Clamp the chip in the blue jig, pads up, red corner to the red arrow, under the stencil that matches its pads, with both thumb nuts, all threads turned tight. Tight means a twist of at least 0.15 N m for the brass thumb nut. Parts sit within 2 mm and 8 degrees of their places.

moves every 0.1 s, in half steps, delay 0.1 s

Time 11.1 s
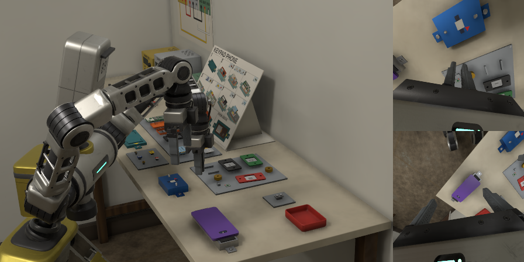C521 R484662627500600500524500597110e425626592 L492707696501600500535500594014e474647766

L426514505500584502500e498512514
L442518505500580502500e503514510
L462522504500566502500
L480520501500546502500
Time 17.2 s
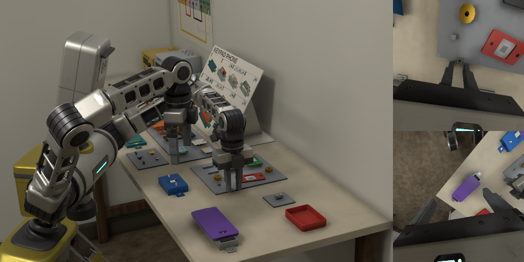C521 R484662627500600500524500597110e425626592 L519717683500600500593500536022e489658749

L500506500
hold
hold
L500500500500500500492
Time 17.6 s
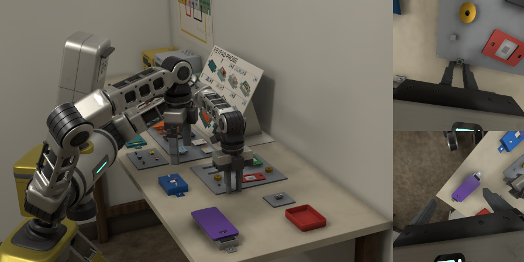C521 R484662627500600500524500597110e425626592 L519718683500600500593500536022e489659749

hold
hold
L500500500500500500497
hold
hold
L500500500500500500496
L500500500500500500509
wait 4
L500480500
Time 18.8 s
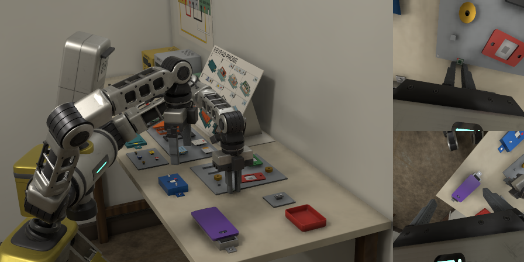C521 R484662627500600500524500597110e425626592 L519718683500600500593500536015e489659749

L494460501500502500500e490480500
L471450506500520500500e484474513
L444456515500542500500e480480529
L420470522500562500500e478490544
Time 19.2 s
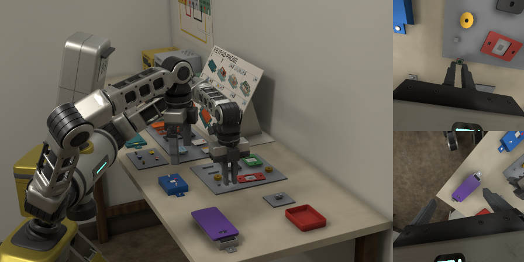C521 R485662627500600500524500597110e425626592 L515710684500600500596500527015e487656750

L407484524500576500500e479498548
L399494525500582500500e481504547
L397498528500584502500e482508543
L397502528500584502500e483510537
